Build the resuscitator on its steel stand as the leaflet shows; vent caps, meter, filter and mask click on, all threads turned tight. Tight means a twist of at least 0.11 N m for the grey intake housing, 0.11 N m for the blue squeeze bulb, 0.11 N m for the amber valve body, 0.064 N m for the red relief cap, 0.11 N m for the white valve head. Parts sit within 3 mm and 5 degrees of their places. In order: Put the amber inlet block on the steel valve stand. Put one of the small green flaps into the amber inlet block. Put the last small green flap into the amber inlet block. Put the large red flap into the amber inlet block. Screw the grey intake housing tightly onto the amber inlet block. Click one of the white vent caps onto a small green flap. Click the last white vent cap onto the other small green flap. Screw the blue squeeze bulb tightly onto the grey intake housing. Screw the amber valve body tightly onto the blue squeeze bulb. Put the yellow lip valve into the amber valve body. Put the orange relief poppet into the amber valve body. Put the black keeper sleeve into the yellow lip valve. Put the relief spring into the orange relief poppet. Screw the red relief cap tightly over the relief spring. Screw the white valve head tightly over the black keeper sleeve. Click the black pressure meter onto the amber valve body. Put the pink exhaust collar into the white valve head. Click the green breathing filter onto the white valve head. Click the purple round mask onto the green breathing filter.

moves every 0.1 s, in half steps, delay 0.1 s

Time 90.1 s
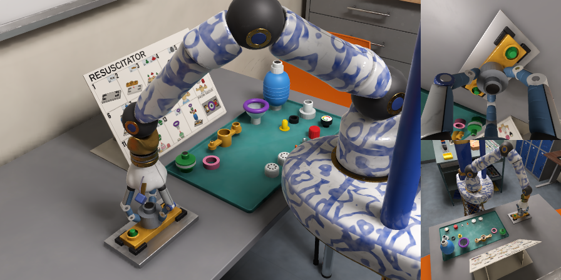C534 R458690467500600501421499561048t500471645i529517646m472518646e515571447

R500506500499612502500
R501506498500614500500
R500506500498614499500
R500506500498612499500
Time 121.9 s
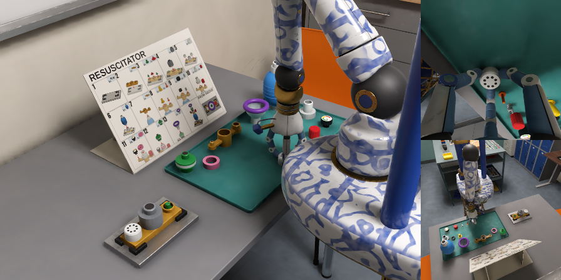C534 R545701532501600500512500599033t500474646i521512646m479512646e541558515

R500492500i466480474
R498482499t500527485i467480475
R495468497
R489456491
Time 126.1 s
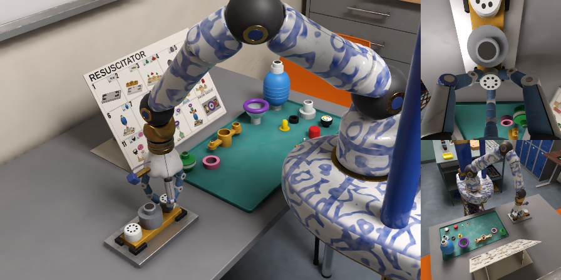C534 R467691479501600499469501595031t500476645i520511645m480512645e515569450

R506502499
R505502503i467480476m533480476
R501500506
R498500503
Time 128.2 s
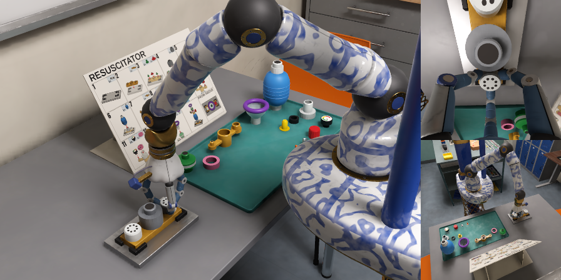C534 R467695479500600499468501595031t500476645i519512645m480511644e513571451

R503506499
R503498499
R501492498
R500490500
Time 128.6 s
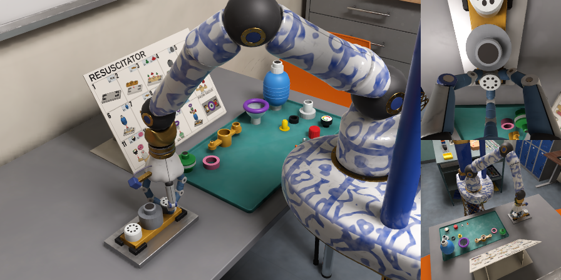C534 R467694479501600499468501595031t500476645i520512645m480511645e514570451

R500490500
hold
hold
hold
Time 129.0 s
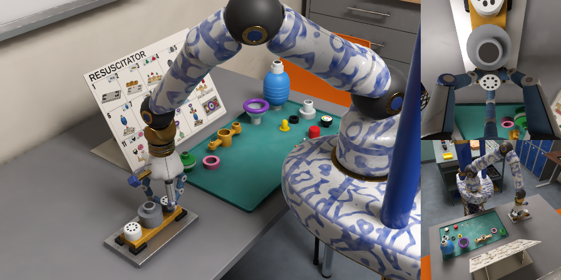C534 R467693478501600499468501595031t500475645i520512645m480511645e514570450

R500502500
R500508500
R502510501
R502508501
R500506500
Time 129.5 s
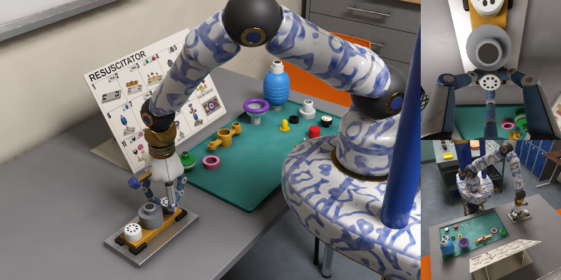C534 R467694478501600499468501595031t500475645i519512645m480511645e514570451

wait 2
Rt500514494i481489490m519490491
Rt500499500i499500500m501500500
Ri501500500m499500500
Rt500499500i501501500m499501500
Rt500499500i501501500m499501500
Rt500498500i501501500m499501500
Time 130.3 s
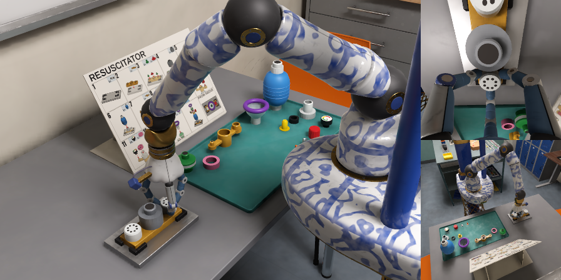C534 R467695478501600499468501595036t500473645i521513646m477512645e513571451

Rt500490500i510506500m491505500
Rt500484501i516509501m486508501
Rt500488501i513507501
hold
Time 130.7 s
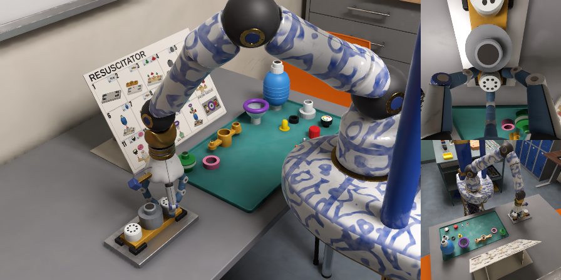C534 R467695478501600499468501595053t500464646i529518646m470517646e513571451

hold
Rt500499500m499501500
R500496500
R500488500i501500500
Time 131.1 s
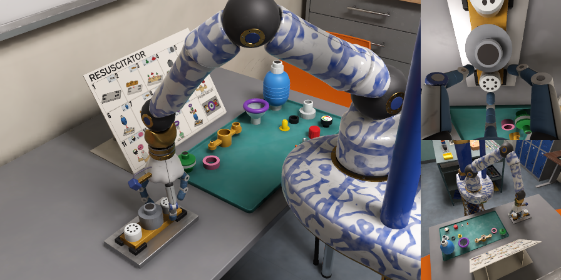C534 R467695478501600499468501595068t500458646i536521647m463521646e513571451

R502474501
R503458502
R506442509500496500500
R513428521502490501500
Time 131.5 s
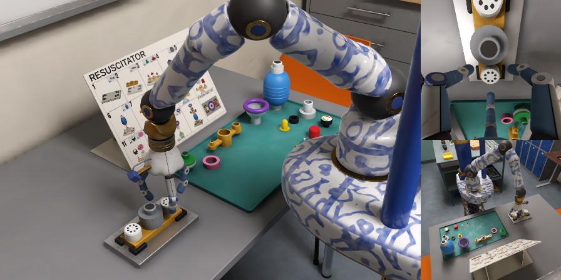C534 R467688479500600499468501595069t500457646i537521647m463521646e516567451

R523424537501480498500
R534424557501470498500e543450529
R542430571501462498500e544452539
R547438577500458500500e544456546
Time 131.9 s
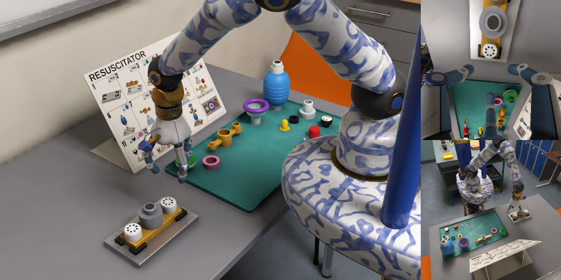C534 R473672488500600500452500588069t500457646i537521647m463521646e525557455

R550448584501456498500
R552456585501454498500
R552460588501454498500
R553464590501454498500
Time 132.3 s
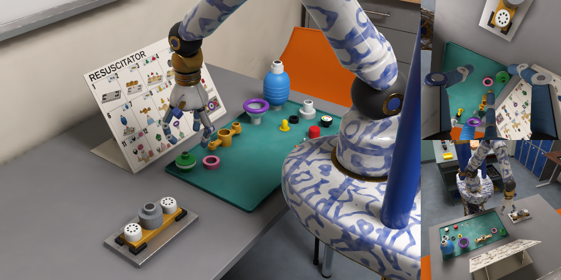C534 R484661505500600500426500568069t500457646i537521647m463521646e534548465

R553468590501456498500
R555470590501456498500
R557474591503454499500
R554476592503454499500
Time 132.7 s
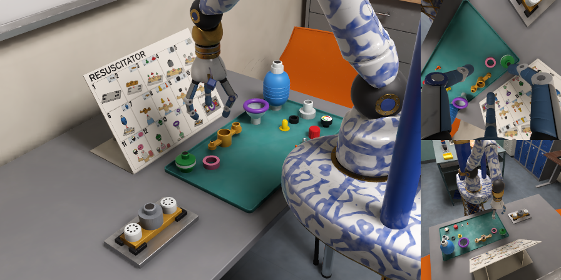C534 R496654524500600500408500540069t500457646i537521647m463521646e541544476

R554480592501456498500
R554482592501456498500e506502538
R555484590501454498500e503504538
R554484592501454498500e504506544
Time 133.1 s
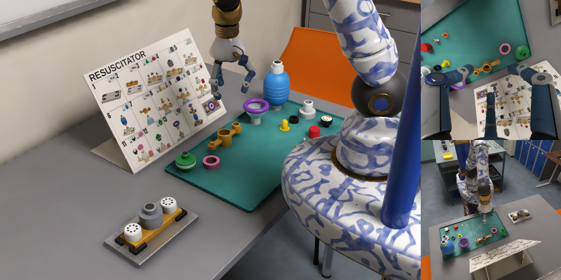C534 R508650544500600500400500507069t500457646i537521647m463521646e545543485

R558488594503454499500e507510548
R558492594503454499500
R556492593501456498500
R555494594500454500500
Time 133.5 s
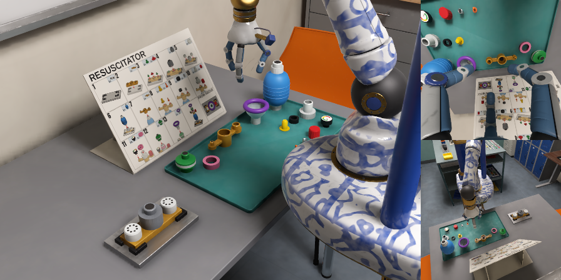C534 R520648563500600500404500473069t500457646i537521647m463521646e546545495

R556496593502454501500
R558498594503454499500
R556502593503456499500
R556508593501454498500
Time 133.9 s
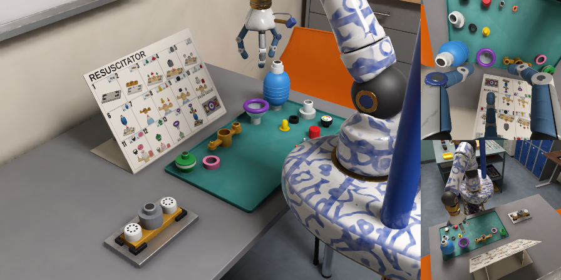C534 R532647583500600500418500443069t500457646i537521647m463521646e548550509

R554512589503458499500e512542568
R552518585502466501500e513546567
R544524575502476501500
R535530559503486499500
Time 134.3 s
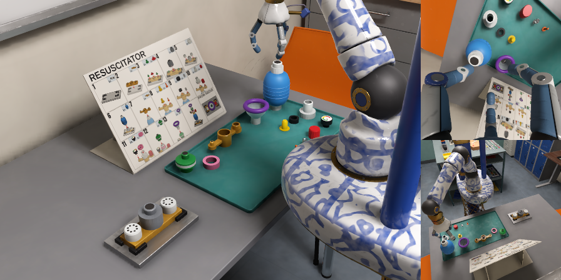C534 R543650602500600499437499423069t500457646i537521647m463521646e551559524

R522530539503494499500
R509530518
R503524507
R500518500
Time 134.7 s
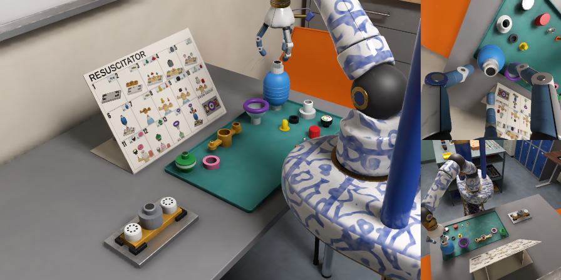C534 R548657609500600500441500420069t500457646i537521647m463521646e554566532

hold
R500502500
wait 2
R500506500498498499500t500504500i496498500m504498500
R500512500
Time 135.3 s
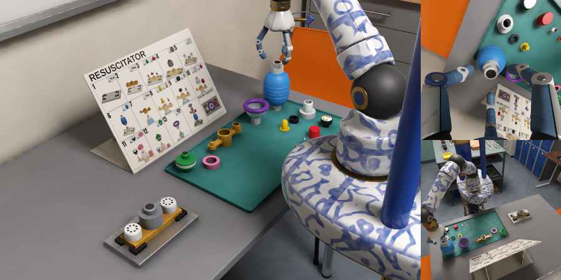C534 R548659609500600500440500420069t500457646i537521647m463521646e553567532

R502522501t500504500i496498500m504498500
R502528501t500504500i495497500m504498500
R500530500t500504500m504498500
R500530500t500504500i495497500m504498500
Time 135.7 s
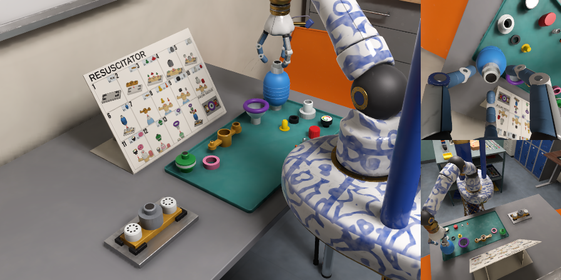C534 R548663609500600499441500419060t500462646i533519647m467519647e553569534

R500524500t500504500i495497500m504497500
R500516500t500504500i495497500m504497500
R500508500t500504500i495497500m504498500
Rt500504500i495497500m504498500
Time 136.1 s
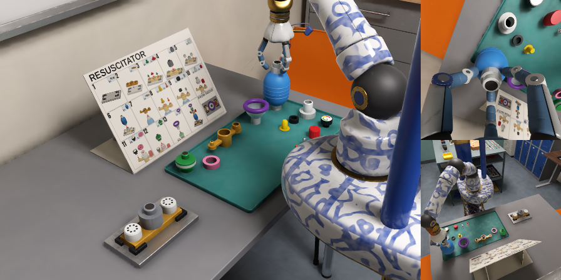C534 R548668609500600500441500419048t500467646i527515647m472516646e553571535

Rt500504500i495497500m504498500
Rt500504500i495497500m504498500
Rt500504500i495497500m504498500
Rt500504501i500500499m501500500
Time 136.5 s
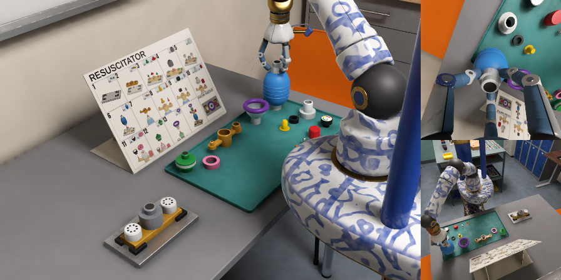C534 R548668609500600500441500419038t500472646i522512647m476514647e553571535

Rt500505498i491495496m508495497
Rt500515493i478488488m521488489
Rt500525487i467481478m532481479
R500492500t500527486i466481476m534480477
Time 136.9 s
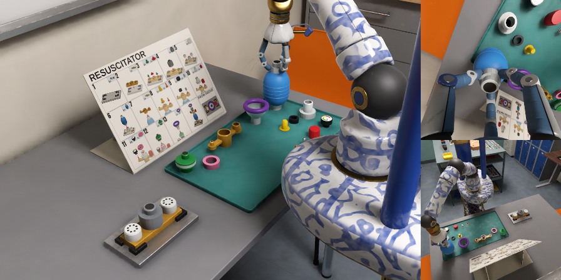C534 R548669609500600500441500419034t500474646i520511646m478513646e553571535

R500480500
R501464498
R498450496
R492432487498494499500
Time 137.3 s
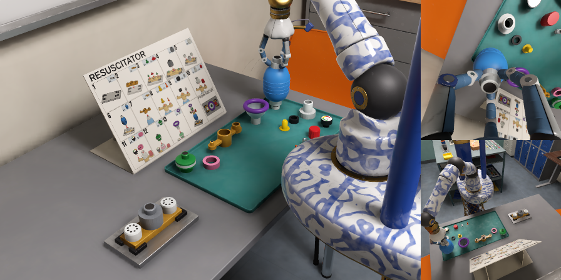C534 R548663609500600500441500419032t500475646i520511646m478513646e553570534

R483424474498486499500
R472424452500476500500e496450449
R460432435500466500500e492444437
R451440422500460500500
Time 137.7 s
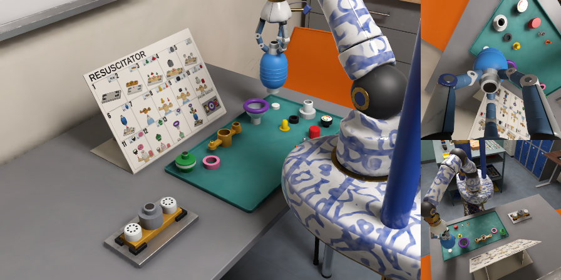C534 R543648602500600500452500412032t500475646i520511646m478513646e553561527

R448450415498458499500
R448460412498458499500
R445466410498458499500
R442472406498458499500
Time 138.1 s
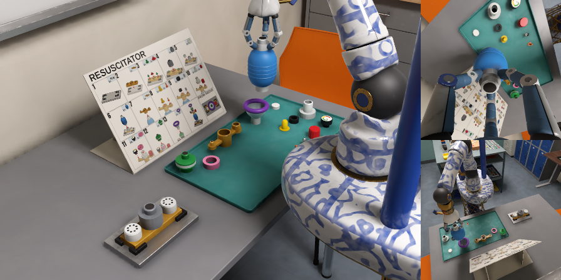C534 R532638584501600500481500402032t500475646i520511646m478513646e554550512

R443476409498458499500
R441480408497458501500
R442482406499458502500
R444484407499458502500
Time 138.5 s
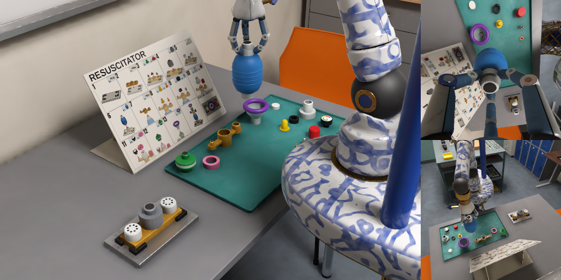C534 R520633565501600500511500401032t500475646i520511646m478513646e556543499

R442486406498456499500
R443490409498458499500
R441492405498458499500
R442494406499458502500
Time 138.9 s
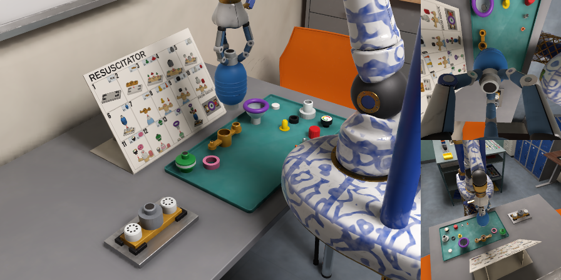C534 R507631545501600500542500409032t500475646i520511646m478513646e559539490

R443494409499458502500
R443496409498460499500
R442498406498458499500
R442502406499458502500
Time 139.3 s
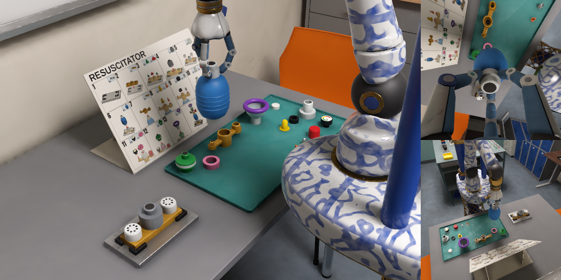C534 R495630525501600501568500426032t500475646i520511646m478513646e559538485

R442502406499458502500
R442504406499458502500
R441506405498458499500e468508483
R442510406500458500500i466483476
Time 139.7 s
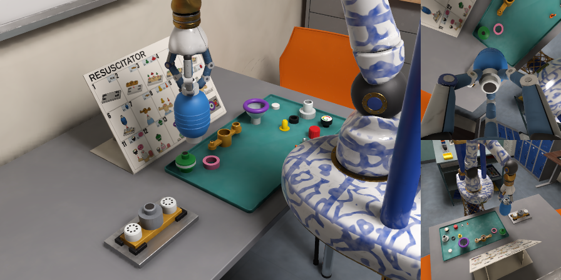C534 R482631505501600501587500451032t500475646i520511646m478513646e555539482

R442512406499458502500
R445514410499458502500
R445518410499460502500e454520501
R446524411499466502500
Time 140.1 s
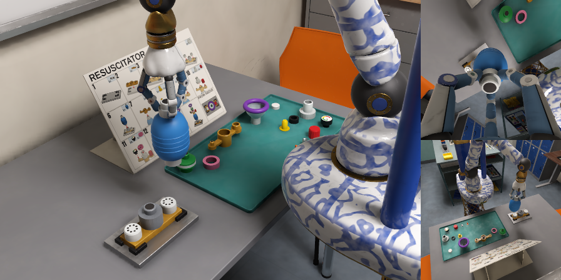C534 R470634486501600501598499481032t500475645i519511646m478513646e547541479

R451528419497472501500
R460532435499482502500
R469534453499490502500
R483532474499496502500
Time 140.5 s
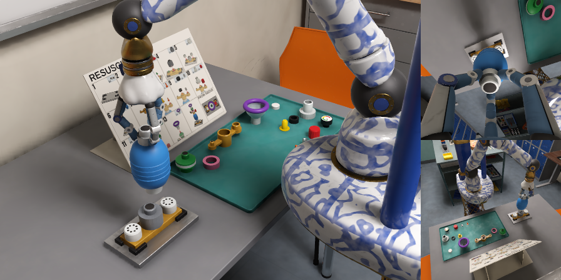C534 R460641470501600501600499498032t500475645i519511646m478513646e536547478

R493528488
R498520496
R500512500500500500500
hold
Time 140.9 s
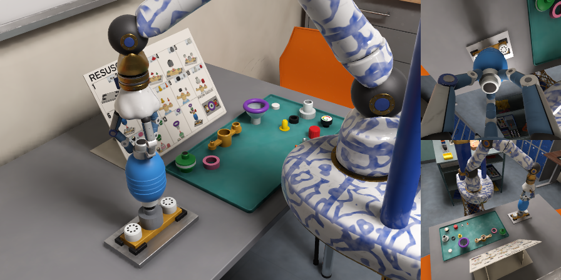C534 R458646467500600500600500500032t500475645i519511646m478513646e532549478

hold
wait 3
R498502499
R498506499498500499500
R498510499
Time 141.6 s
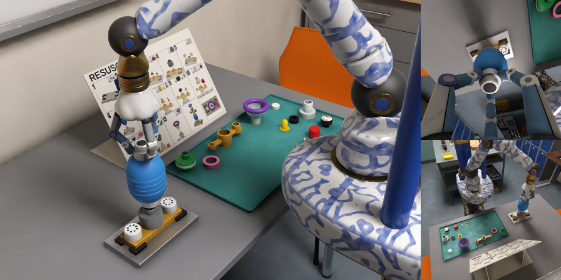C534 R458647468500600501600500500032t500475645i519511646m478513646e531550478

R500514500
R500514500
R500514500
R500512500e496506509
